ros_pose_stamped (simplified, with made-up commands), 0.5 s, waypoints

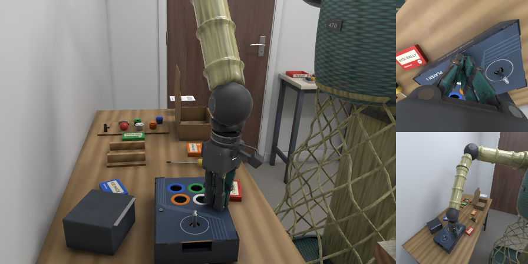R 628 196 80, 4 -6 -100, 87 49 1, 7. Base. Camera 894 747 495, -33 -86 -38, -94 35 3
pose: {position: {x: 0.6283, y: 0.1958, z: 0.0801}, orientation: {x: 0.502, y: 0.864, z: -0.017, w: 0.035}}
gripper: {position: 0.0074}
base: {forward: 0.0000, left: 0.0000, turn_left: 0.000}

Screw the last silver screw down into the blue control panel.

pose: {position: {x: 0.6259, y: 0.1938, z: 0.0809}, orientation: {x: 0.563, y: 0.825, z: -0.023, w: 0.034}}
gripper: {position: 0.0176}
base: {forward: 0.0001, left: 0.0000, turn_left: 0.000}
